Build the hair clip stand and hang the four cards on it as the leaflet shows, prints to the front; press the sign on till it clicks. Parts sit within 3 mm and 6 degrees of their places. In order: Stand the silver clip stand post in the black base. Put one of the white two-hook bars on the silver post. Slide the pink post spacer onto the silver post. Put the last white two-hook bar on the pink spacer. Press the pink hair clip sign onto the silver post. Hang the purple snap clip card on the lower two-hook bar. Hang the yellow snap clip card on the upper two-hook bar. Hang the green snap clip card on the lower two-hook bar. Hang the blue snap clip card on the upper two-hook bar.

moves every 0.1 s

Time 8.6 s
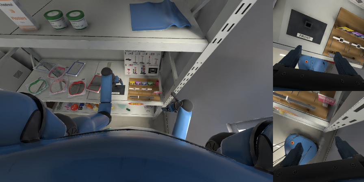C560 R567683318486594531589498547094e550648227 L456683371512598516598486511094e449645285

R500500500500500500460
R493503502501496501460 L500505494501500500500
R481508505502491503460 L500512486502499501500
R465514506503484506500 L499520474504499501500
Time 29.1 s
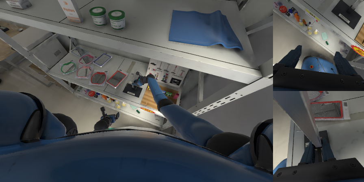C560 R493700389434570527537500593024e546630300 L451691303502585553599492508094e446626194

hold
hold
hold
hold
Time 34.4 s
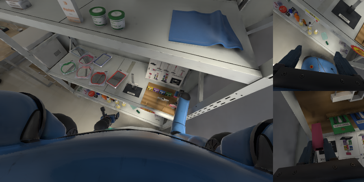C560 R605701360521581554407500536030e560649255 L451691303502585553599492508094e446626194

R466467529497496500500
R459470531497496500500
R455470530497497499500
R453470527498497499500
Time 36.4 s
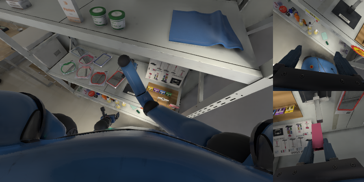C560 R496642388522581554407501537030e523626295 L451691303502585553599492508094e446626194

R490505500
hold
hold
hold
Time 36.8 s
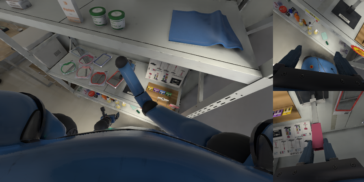C560 R493643388522581555407500537030e521626295 L451691303502585553599492508094e446626194

R501505500
R502510501
R502512501
R501515500
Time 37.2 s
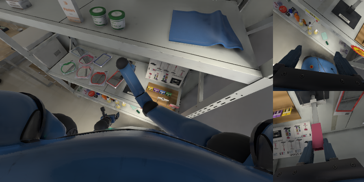C560 R494647389522581555407500537030e522627294 L451691303502585553599492508094e446626194

R501527500
R501538500
R500545500
R500547499
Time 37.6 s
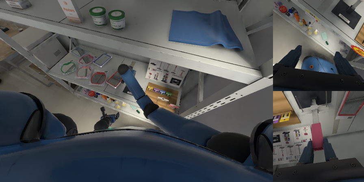C560 R494663389522581555407500538030e524630291 L451691303502585553599492508094e446626194

R500543499
R500537500
R500526500
R500514500
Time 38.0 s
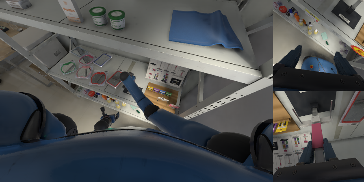C560 R494679389522581555407500537030e525631290 L451691303502585553599492508094e446626194

R500506500
hold
hold
R501501500500500500517
hold
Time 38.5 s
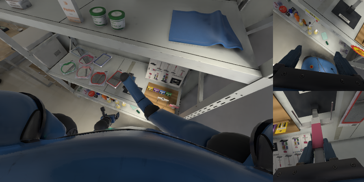C560 R494680389522581555407500537030e525631290 L451691303502585553599492508094e446626194

hold
R500501500
hold
hold
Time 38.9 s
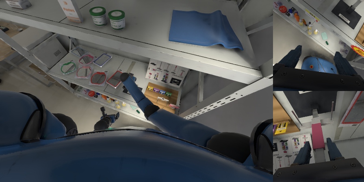C560 R494681389522581555407500537047e525631290 L451691303502585553599492508094e446626194

R499494496
R497485490
R501486481498503502500
R512496470496508506500
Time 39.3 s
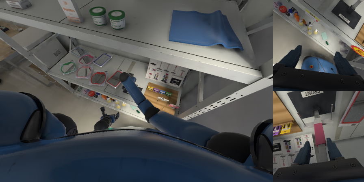C560 R494676382522582552409498541047e526633287 L451691303502585553599492508094e446626194

R524509464494513509500
R533522462492517511500
R540530467490519513500
R546531476489520513500
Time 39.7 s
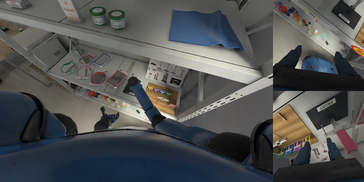C560 R509686368517592536423489563047e536641277 L451691303502585553599492508094e446626194

R549530484489521513500
R550529489490522514500
R550527491490523514500
R551525491490524515500
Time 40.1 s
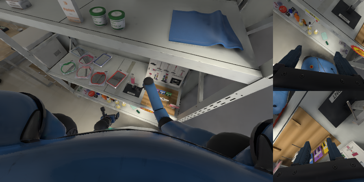C560 R531698362505598517452487587047e547644274 L451691303502585553599492508094e446626194

R551523490491524516500
R551522489492525516500
R551519489493527517500
R550517489494528518500
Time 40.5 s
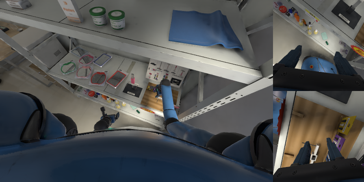C560 R554708357483598508494491599047e557645273 L451691303502585553599492508094e446626194

R549514488495528518500
R547511488497527518500
R539508490498523515500
R527505493499516510500
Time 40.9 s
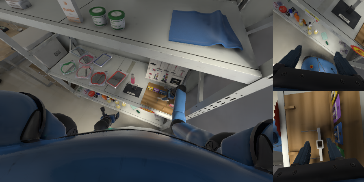C560 R573712353463592514532499595047e565645271 L451691303502585553599492508094e445626194

R515502496500509505500
R505501498500503502500
R500500500
hold
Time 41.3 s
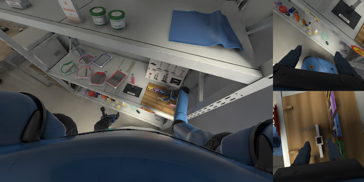C560 R576713352460590516537500593047e567645270 L451691303502585553599492508094e446626194

hold
R499509501
R497518501
R496521502
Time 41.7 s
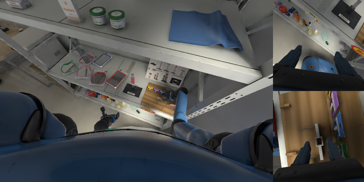C560 R574718352460590516537500593047e567645271 L451691303502585553599492508094e446626194

R497519502
R498516501
R499513500
R500507500
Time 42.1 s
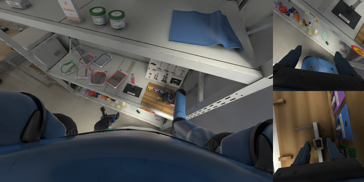C560 R574725352460590516537500593047e568644274 L451691303502585553599492508094e446626194

R500501500
hold
R500500500500500500460
R500500500500500500460
R500499500500501500460
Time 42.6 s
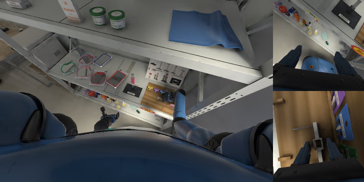C560 R574725353460590516537500593047e568644274 L451691303502585553599492508094e446626194

hold
R500500500500500500460
hold
hold
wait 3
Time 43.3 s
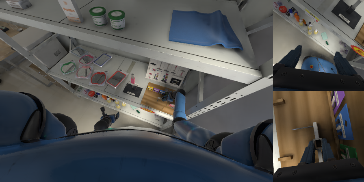C560 R574725353460590516537500593024e568644274 L451691303502585553599492508094e446626194

R499488501
R497474503
R489465509499499499500
R478461515
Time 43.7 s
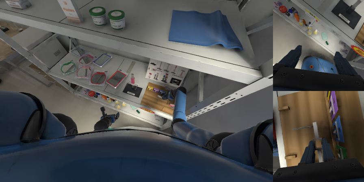C560 R571715355461591516537500593024e566645272 L451691303502585553599492508094e445626194

R467460521
R459461523499499500500
R455461521499499499500
R454462518
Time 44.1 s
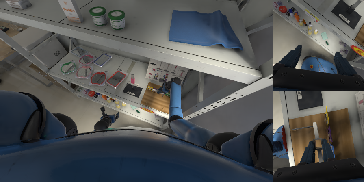C560 R555698364463592514536500593024e562643277 L451691303502585553599492508094e446626194

R453462513
R452462510
R451462508
R450463506
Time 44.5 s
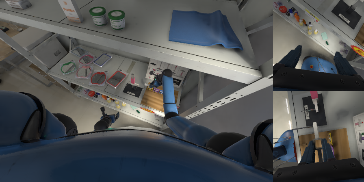C560 R533681369463592514536500593024e555641282 L451691303502585553599492508094e446626194

R449463507501500500500
R449464507
R449465511500500501500
R450468517500500502500
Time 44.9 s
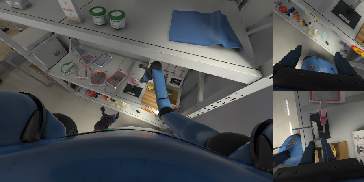C560 R511665373463592515536500593024e547637290 L451691303502585553599492508094e446626194

R457474529501500502500
R465482537501501502500
R476493531
R486502519
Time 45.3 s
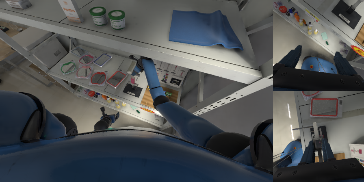C560 R495657386461591515537500593024e539625303 L451691303502585553599492508094e446626194

R494503508
hold
hold
hold
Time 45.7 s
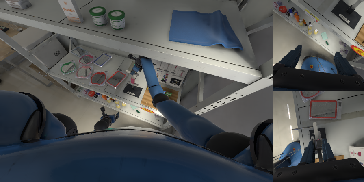C560 R493658389461591516537500593024e538624305 L451691303502585553599492508094e446626194

R502505500
R502511500
R501514500
R501516500
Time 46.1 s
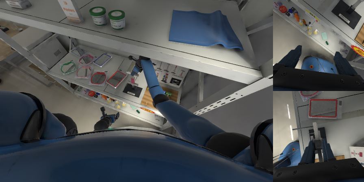C560 R493662388461591516537500593024e538625304 L451691303502585553599492508094e446626194

R501523499
R500528499
R500523500
R500514500
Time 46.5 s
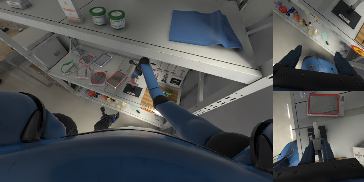C560 R493672388461591516537500593024e539626303 L451691303502585553599492508094e446626194

R500506500
hold
hold
hold
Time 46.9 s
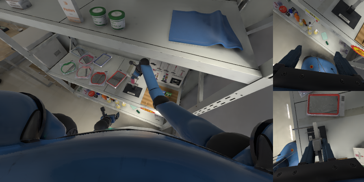C560 R493674389460590516537500593024e539626303 L451691303502585553599492508094e446626194

R501502500500500500517
hold
hold
hold
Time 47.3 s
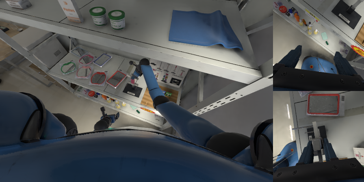C560 R494674388460590516537500593038e539627303 L451691303502585553599492508094e446626194

hold
hold
R500497499
R505489498
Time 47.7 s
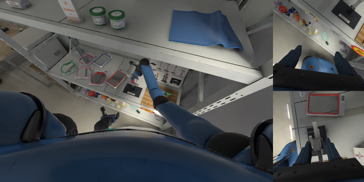C560 R494673388460590516537500593041e539627302 L451691303502585553599492508094e446626194

R512481496500500499487
R526482495500500498500
R540488494500500496500
R551501493501500493500
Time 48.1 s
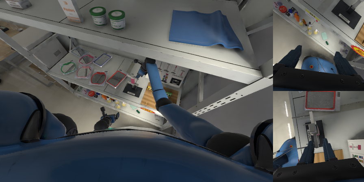C560 R508667386465592517537497593028e543629300 L451691303502585553599492508094e446626194

R558512491501500491500
R559516488500500491500
R558516485499501491500
R557517482499501490500
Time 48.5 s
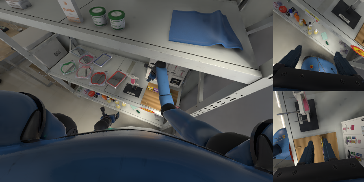C560 R533674380478596517537492592028e551635293 L451691303502585553599492508094e446626194

R556518479498501490500
R554519477497501491500
R553520474497501491500
R551521471497501492500
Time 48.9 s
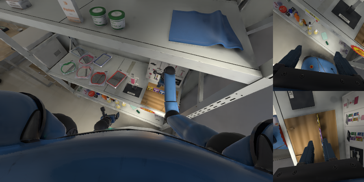C560 R557682369491599513537491592028e557641284 L451691303502585553599492508094e446626194

R549522468496501492500
R547522465495500492500
R545521463495500492500
R543521460495500492500
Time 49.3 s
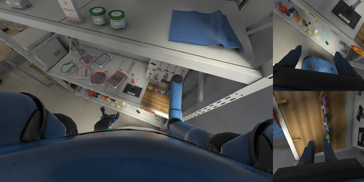C560 R578692353502600507537493593028e561645273 L451691303502585553599492508094e446626194

R540521458494500493500
R536520457493500494500
R531518459494500494500
R523513467495500495500
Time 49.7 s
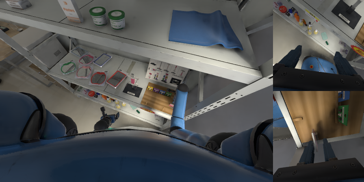C560 R593700334511599498536498593028e561648261 L451691303502585553599492508094e446626194

R514508478496500497500
R507504489
hold
hold
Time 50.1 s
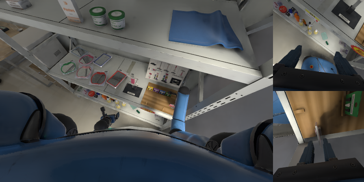C560 R595702330512599495536500593028e561649258 L451691303502585553599492508094e446626194

hold
R500510500
R501519499
R502522499500501499500
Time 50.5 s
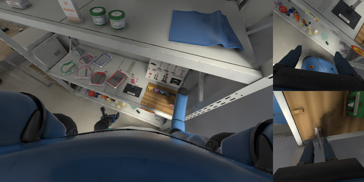C560 R596708330513599495537500593028e561649258 L451691303502585553599492508094e446626194

R501521500
R500517500
R500512500
R500507500
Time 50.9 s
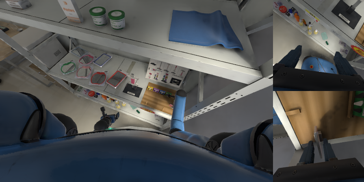C560 R596715330513599494537500593028e561649258 L451691303502585553599492508094e446626194

hold
hold
R500499500500500500472
hold
hold
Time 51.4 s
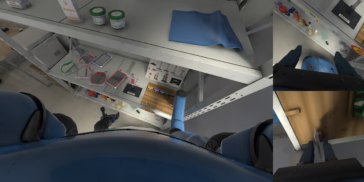C560 R596715330513599495537500593021e561649258 L451691303502585553599492508094e446626194

hold
hold
hold
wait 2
R500488501
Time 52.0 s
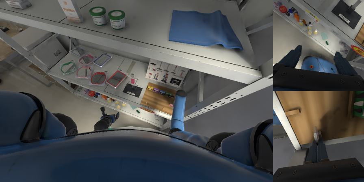C560 R596715330513599495537500593005e561649258 L451691303502585553599492508094e446626194

R497476503
R484471511
R471472521500500501500
R461475529501500501500
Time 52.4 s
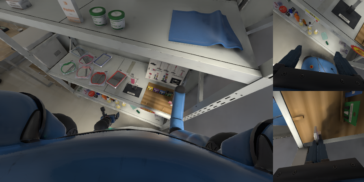C560 R589703335513599495537500593005e560648261 L451691303502585553599492508094e445626194

R455478534
R455477537503500500500
R457474538504499500500
R458471537505499501500
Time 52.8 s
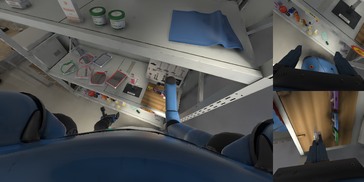C560 R570693351514599499537496593005e557645272 L451691303502585553599492508094e446626194

R459469535506500501500
R459468533506499501500
R458466532506499502500
R457465530506499502500
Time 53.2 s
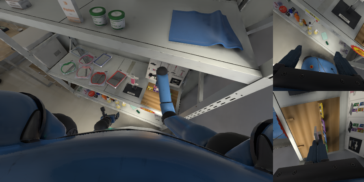C560 R551678366512599508536488593005e552640284 L451691303502585553599492508094e446626194

R456464527506499502500
R455464525505499503500
R454464523505499503500
R452466521504500503500
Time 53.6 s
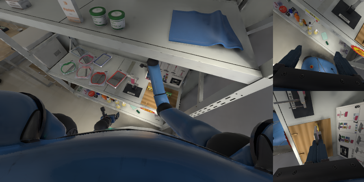C560 R531662378509598516535482592005e544633295 L451691303502585553599492508094e446626194

R451467519502500502500
R449469518500499502500
R449473517498500501500
R457481513494501499500
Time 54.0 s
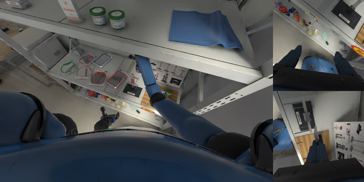C560 R509649386507599516536483592005e532620307 L451691303502585553599492508094e446626194

R465489509490501498500
R469493508489501497500
R476498504490501497500
R483505498491501497500
